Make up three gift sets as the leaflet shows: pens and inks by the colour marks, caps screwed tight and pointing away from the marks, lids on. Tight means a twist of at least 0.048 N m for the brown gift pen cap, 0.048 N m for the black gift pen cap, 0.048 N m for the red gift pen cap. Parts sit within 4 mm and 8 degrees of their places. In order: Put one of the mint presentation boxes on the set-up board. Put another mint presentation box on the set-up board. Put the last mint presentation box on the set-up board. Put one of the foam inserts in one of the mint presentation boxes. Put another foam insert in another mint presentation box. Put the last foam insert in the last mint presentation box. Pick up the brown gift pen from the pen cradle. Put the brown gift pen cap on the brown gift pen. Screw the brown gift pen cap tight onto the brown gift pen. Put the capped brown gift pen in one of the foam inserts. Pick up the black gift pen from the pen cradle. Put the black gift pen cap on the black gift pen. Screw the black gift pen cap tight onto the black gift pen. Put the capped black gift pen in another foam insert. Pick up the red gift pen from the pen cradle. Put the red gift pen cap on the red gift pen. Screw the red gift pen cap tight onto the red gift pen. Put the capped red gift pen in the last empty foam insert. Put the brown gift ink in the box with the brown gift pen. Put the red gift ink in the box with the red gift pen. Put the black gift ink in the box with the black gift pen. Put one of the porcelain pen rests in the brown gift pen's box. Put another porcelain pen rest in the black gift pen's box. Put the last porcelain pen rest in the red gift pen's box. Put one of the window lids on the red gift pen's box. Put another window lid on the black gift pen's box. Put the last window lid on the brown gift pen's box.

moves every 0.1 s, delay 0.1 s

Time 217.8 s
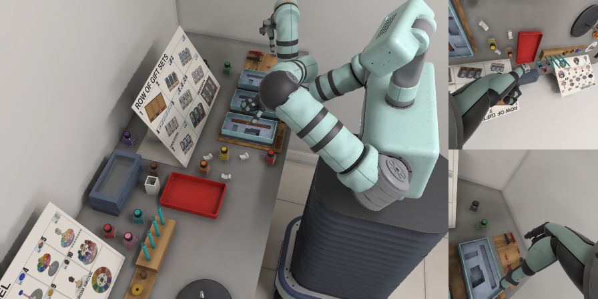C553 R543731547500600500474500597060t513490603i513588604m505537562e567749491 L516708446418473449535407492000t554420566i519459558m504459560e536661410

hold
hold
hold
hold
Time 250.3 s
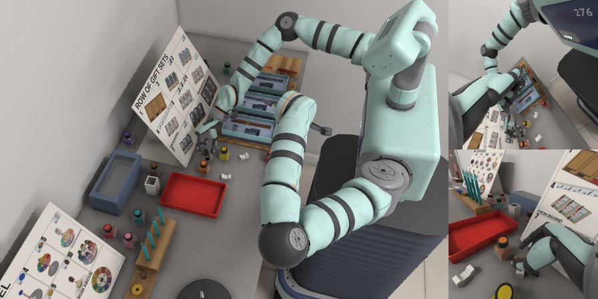C553 R489775456507579440401500488013t513521604i513557606m505537562e556697520 L550706420500600500482500402000t545416565i519461547m504462545e532674327

R502511501
R502512501500499500500
R502508500
R502504500
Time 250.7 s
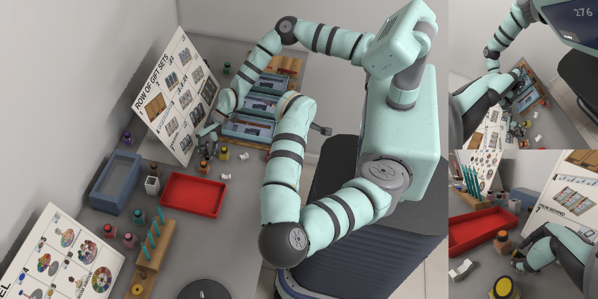C553 R489780457508579440401500487013t513521604i513557606m505537562e556702520 L550706420500600500482500402000t545416565i519461547m504462545e532674327

R501501500
hold
hold
Rt500505500i500494500
hold
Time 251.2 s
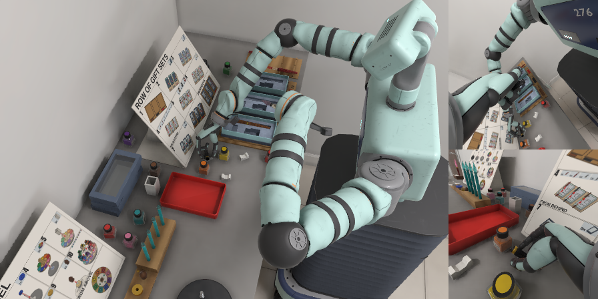C553 R489782457508579440401500487013t513521604i513557606m505537562e556702520 L550706420500600500482500402000t545416565i519461547m504462545e532674327

Rt500505500i501493500
Rt500505500i501494500
Rt500504500
Rt500502499i500495498
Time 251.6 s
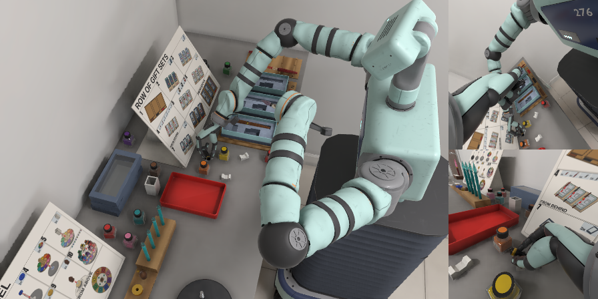C553 R489782457508579440401500487005t513526605i513551606m505537562e556702520 L550706420500600500482500402000t545416565i519461547m504462545e532674327

Rt501506498i501492497m500500498
Rt501510496i502488495m500500497
Rt502512496i502490496
Ri502490497m500500497
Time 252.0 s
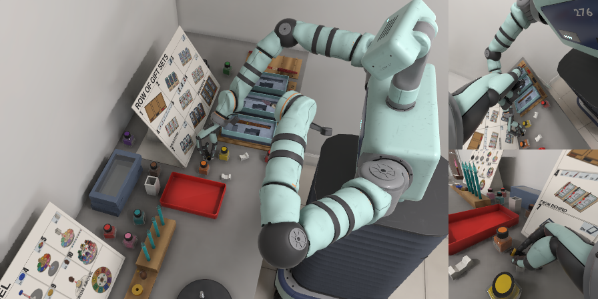C553 R489782457508579440401500487004t513526604i513549605m505537561e556702520 L550706420500600500482500402000t545416565i519461547m504462545e532674327

Rt501512497m500500497
Rt501511497
Ri501489496m500500497
R501497500
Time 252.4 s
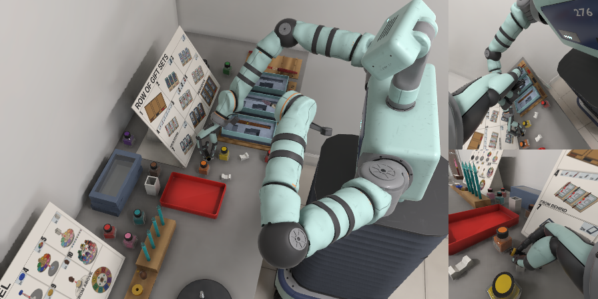C553 R489782457508579440401500487003t513527604i514549606m505537557e556702520 L550706420500600500482500402000t545416565i519461547m504462545e532674327

R501494500
R501489500m500500498
R501480500501500500500
R502472500501500501500
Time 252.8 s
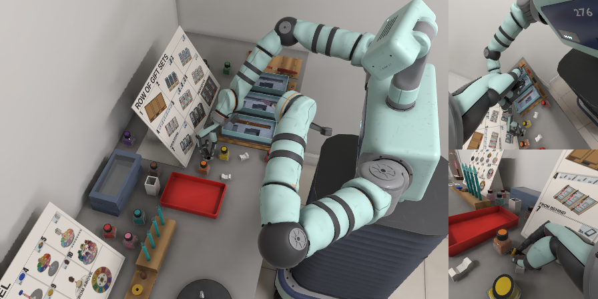C553 R489779457508579440401500487003t513527604i513549606m506537555e556700520 L550706420500600500482500402000t545416565i519461547m504462545e532674327

R501464500501500501500m500501498 L501499500501501501500
R500463499503498503500 L498500500501502503500
R499470499507496508500 L493501501502505507500
R498478498511494513500 L489503502504508510500
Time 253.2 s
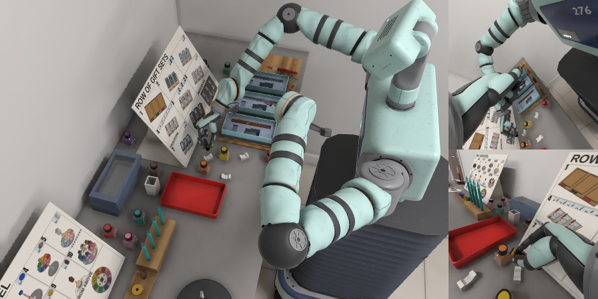C553 R489766457506581442401498486003t513527604i513549606m506538553e557687520 L549706420498600501481500402000t545416565i519461547m504462545e532674327

R496484498515493517500 L485505503505510513500
R495487497516492521500 L482506503505511515500
R494488496516492522500 L482505502505512516500
R494486496514492523500 L482505502506511516500
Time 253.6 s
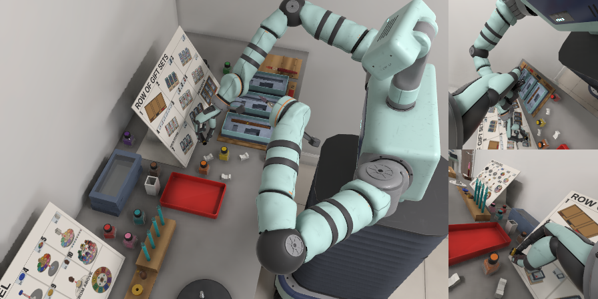C553 R486759456489591461406477473003t513527604i513549606m506538553e558684522 L542709421481598509466502406000t545416565i519461547m504462545e531679326

R494484494513492524500 L482505502506510516500
R494482494512493525500e502515506 L483505502505509516500
R495480493511493526500e502516506 L483504502504508515500e502511496
R497479491510492526500e503519506 L482504502504507516500e502510495
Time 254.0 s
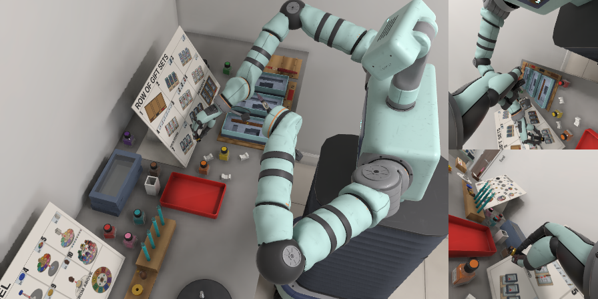C553 R482752455460589477423454456003t513527604i513549606m506538553e559689525 L532711423461589522451500413000t545416565i519461547m504462545e531685323

R498478491509492526500e503521506 L482504501504507516500
R499477490508492527500e503522505 L482504500503506516500
R501477489507492527500e503523504 L482504500503505516500
R503475488506491527500e504523504 L482503500503505515500
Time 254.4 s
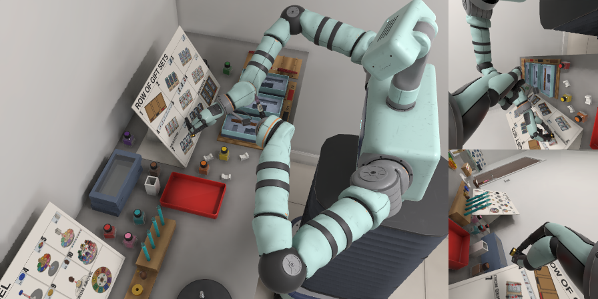C553 R479742451430570483451437440003t513527604i513549606m506538553e561696527 L523713423444576532443493418000t545416565i519461547m504462545e533690321

R505476488505491527500e503523502 L482504499502504515500
R507476488505491527500e503521501 L482504498502503516500
R509477487505490527500e502518499 L482504498501502516500
R511478486504489527500e500513498 L482504497501501515500
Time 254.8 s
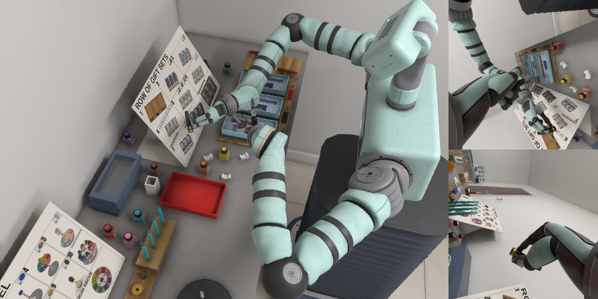C553 R480730445410538478488431429003t513527604i513549606m506538553e562704529 L514715423430560539440482422000t545416565i519461547m504462545e534695318

R513478487503489526500e498507496 L482504496500501515500
R515479487504489526500e496502495 L481504495499501515500
R517480487504488526500e495497493 L482504494499500515500
R519483487504487526500e493495491 L482505493498499515500
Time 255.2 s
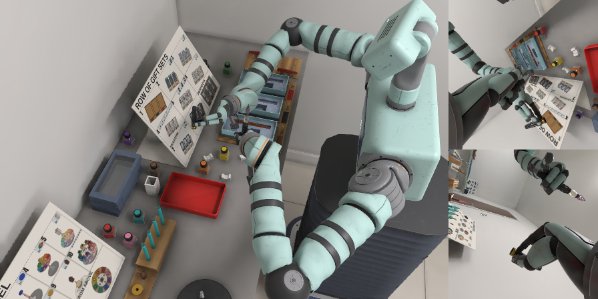C553 R486719438407498463531441426003t513527604i513549606m506538553e561707527 L503717421418541541445467423000t545416565i519461547m504462545e537701316

R520484488504487526500 L482505492497498515500
R521486489504487525500 L483506492497498514500
R521488490505486525500 L483505491496497514500
R522490491506486525500 L482506489495496514500
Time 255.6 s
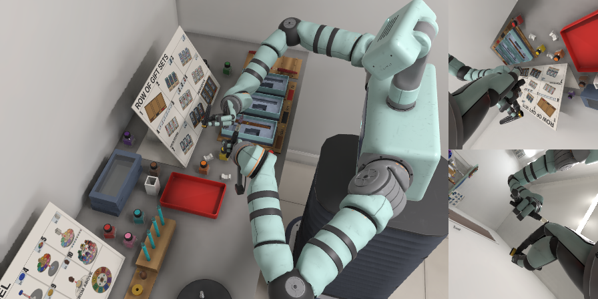C553 R495711432423468445564465432003t513527604i513549606m506538553e559704523 L495720418410523538455453424000t545416565i519461547m504462545e538705314

R523493492506486524500 L483507488494496514500
R522495493506486523500 L484507488493496513500
R521497494506486522500 L485506488493496511500
R518498495506488520500 L487505489493496510500
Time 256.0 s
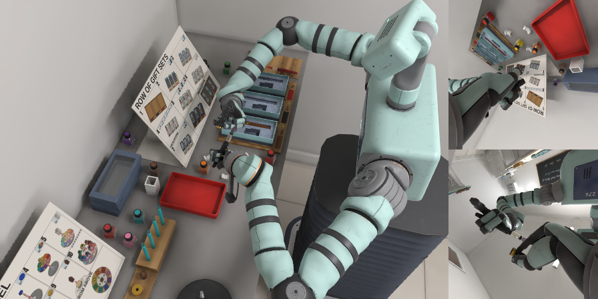C553 R504709428448452429583494444003t513527604i513549606m506538553e556701521 L487723413406509532469440426000t545416565i519461547m504462545e540708313

R514498497504492514500 L492504492495496507500
R509498499503495508500 L496502496497498504500
L499499499499499502500
R502498501500499501500
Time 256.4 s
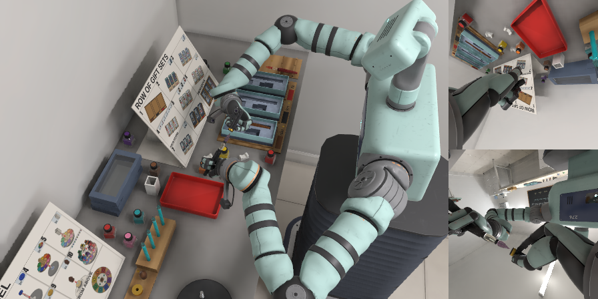C553 R511708426470448420588516456003t513527604i513549606m506538553e555697518 L482725409404501528479432430000t545416565i519461547m504462545e541710313

hold
hold
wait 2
L502499502
L502499503
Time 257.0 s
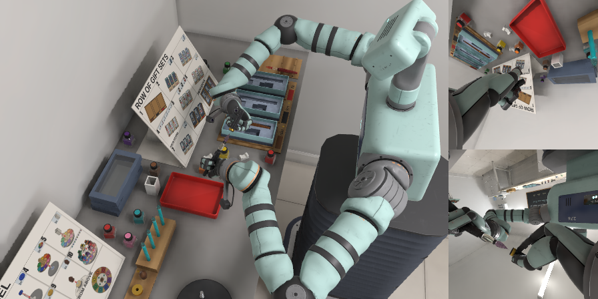C553 R511708426471448420588517457003t513527604i513549606m506538553e555697517 L482725409404500527480432430000t545416565i519461547m504462545e541710313

hold
hold
hold
R502498500500501501500
R502498500500501502500
